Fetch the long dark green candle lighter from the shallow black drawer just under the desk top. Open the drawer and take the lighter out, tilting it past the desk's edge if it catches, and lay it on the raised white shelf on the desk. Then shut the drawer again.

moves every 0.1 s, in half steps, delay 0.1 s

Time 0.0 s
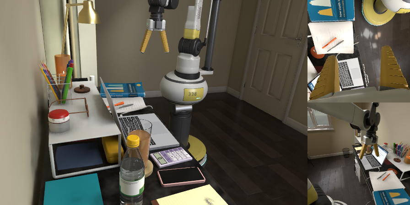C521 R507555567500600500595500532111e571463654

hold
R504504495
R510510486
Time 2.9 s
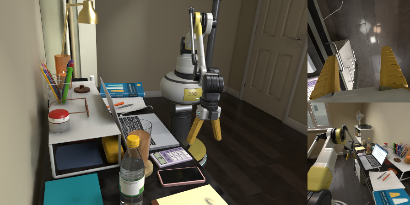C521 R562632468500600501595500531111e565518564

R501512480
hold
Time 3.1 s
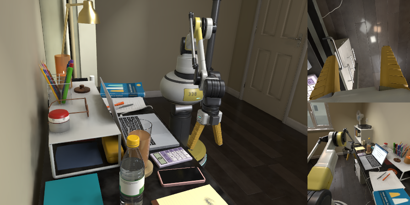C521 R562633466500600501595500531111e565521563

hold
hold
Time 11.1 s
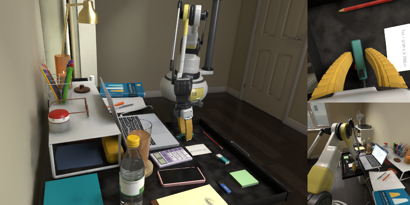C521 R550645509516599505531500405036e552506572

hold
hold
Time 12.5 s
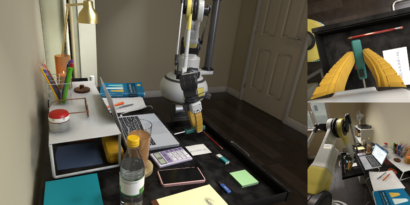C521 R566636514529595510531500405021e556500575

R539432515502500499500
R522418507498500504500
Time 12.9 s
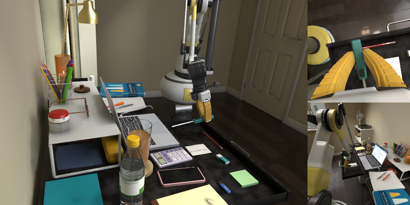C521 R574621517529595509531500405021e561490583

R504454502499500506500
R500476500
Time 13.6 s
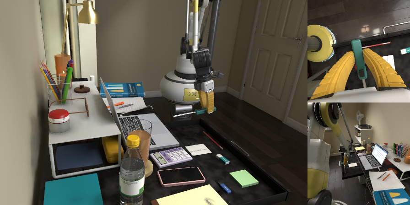C521 R575612517526596509531500405021e564483591

R472496512498492501500
R450490522498486501500
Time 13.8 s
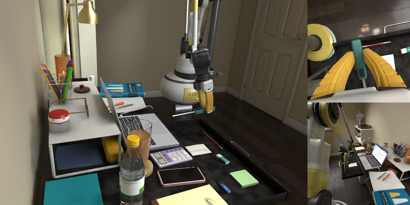C521 R573612518525596508532500405021e563483592

R428488532500478500500
R412486541500474500500
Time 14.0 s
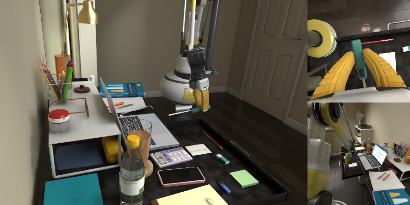C521 R566611521525596509539499408021e561482593

R403484542499472503500
R403482542499470503500
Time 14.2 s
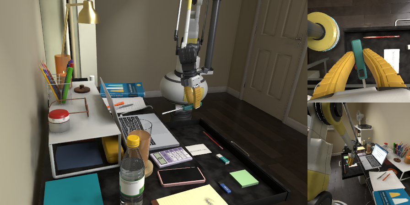C521 R556609526524596511548498412021e558480596

R401482543499470503500
R401484543499470503500
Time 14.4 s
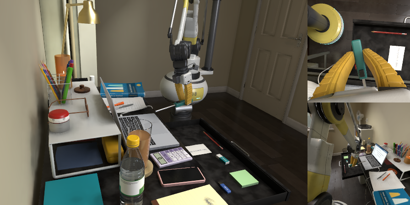C521 R543607531522597514560498420021e552478600

R401484546499470503500
R400484544499470503500
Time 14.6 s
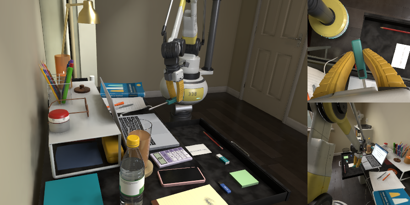C521 R535606535521597515566497425021e551478601

R400484544499470503500
R403484542499470503500
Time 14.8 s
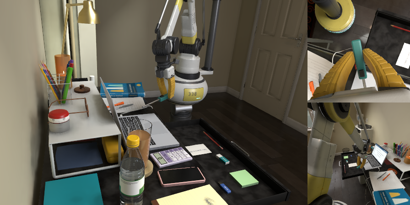C521 R524604540519597516574497433021e548477604

R403482542498470504500
R397482541499470506500
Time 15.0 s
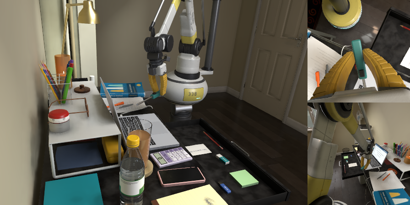C521 R513602545517597517581497442021e545476606

R397484541501470504500
R399484537499470503500
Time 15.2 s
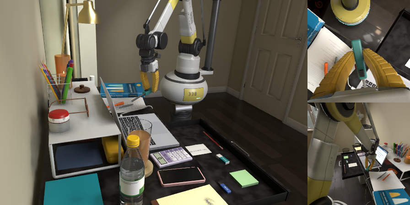C521 R502600550514597518587497451021e542476609

R398482535499468503500
R396482535498468504500
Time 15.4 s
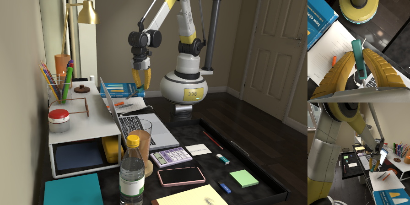C521 R489598555511598519593497464021e537476612

R395482531498468504500
R397482527499468503500
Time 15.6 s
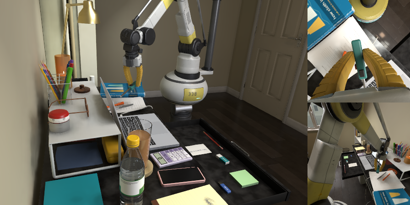C521 R480596558509598519596497473021e536477612

R393480524499466503500
R394480519498466504500
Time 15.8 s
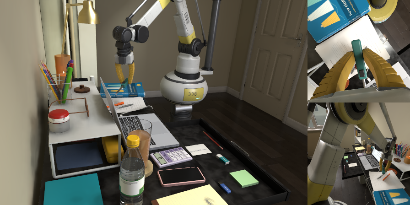C521 R466594561505598520599497488021e530478614

R394478514498466504500
R393478503498464504500
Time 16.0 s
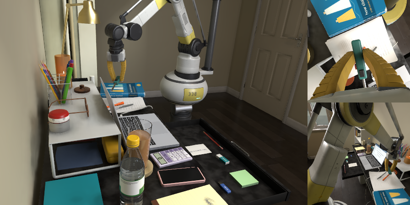C521 R457592563503598519600497498021e528479614

R394478490498464504500
R393476478498464504500
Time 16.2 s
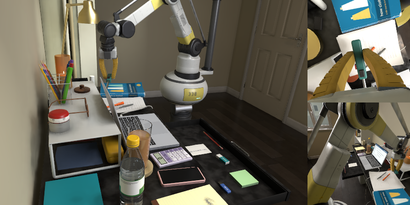C521 R442589562499598519599498515021e522484613

R399478472498464504500
R412486463498468504500
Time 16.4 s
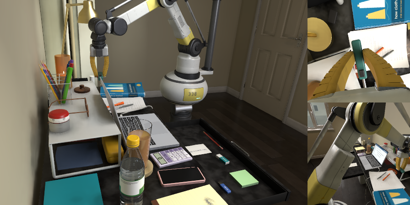C521 R431586560497598518596498528021e516488611

R430496458498472504500
R466512450498482504500
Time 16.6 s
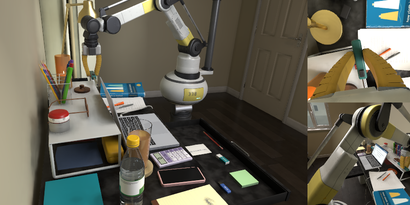C521 R425586557495598517593498535021e514491610

R499526450497492502500
R512528460
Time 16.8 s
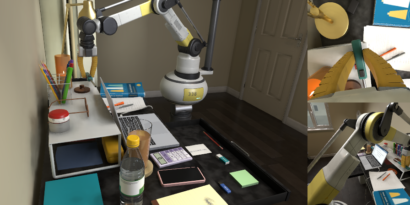C521 R422588552493598516591499541021e511495607

R509526477
R505522489
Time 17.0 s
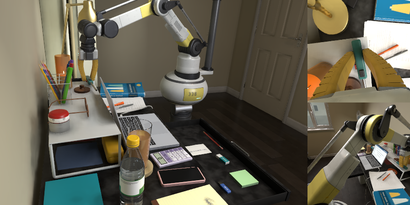C521 R424591548493598516591500541021e511497605

R502516496500500500500
R501508497
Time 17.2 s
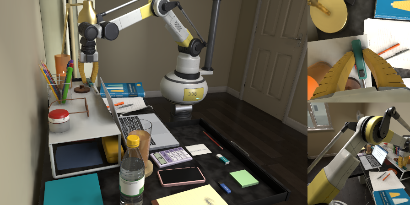C521 R424593547493598516591500541021e511498604

hold
hold
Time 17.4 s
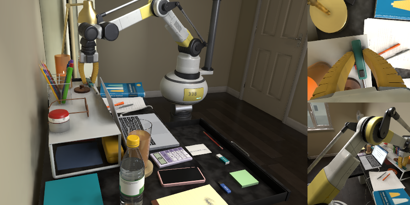C521 R424593547493598516591500541021e511498603

R500500500
hold
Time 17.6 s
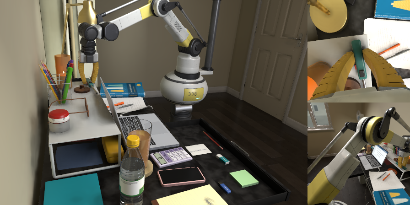C521 R424593547493598516591500541021e511498603

hold
hold
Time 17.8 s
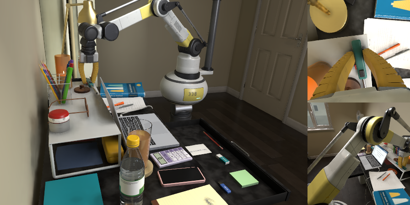C521 R424593547493598516591500541021e511498603

R500500500
hold
hold
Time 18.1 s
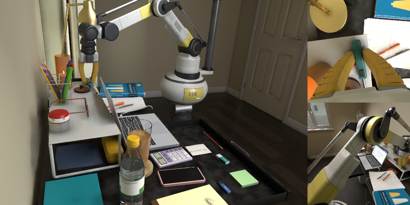C521 R424593547493598516591500541021e511498603

hold
R500500500500500500522
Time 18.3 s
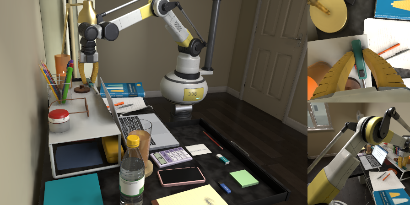C521 R424593547493598516591500541021e511498603

hold
hold
hold
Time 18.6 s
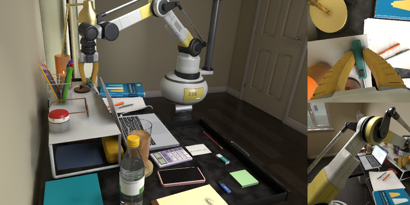C521 R424593547493598516591500541021e511498603

hold
hold
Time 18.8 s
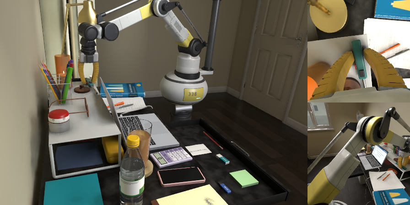C521 R424593547493598516591500541039e511498603

R500498500
R500488500
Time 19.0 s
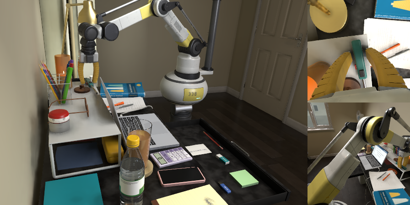C521 R424593547493598516591500541039e511498603

R503474498500502500500
R520458494498506501500
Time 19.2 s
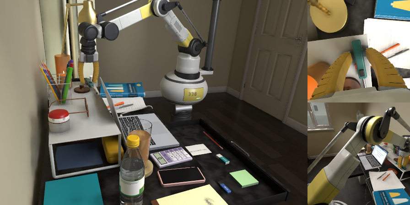C521 R424592547493598516591500541039e511498604

R541452486494512502500
R574466476491520504500
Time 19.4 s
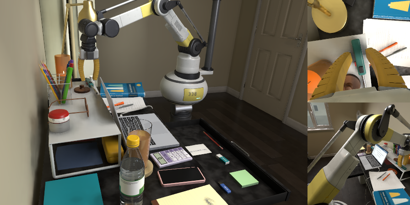C521 R426588546493599515592500539039e513496604

R596488471491528504500
R606506471491530504500
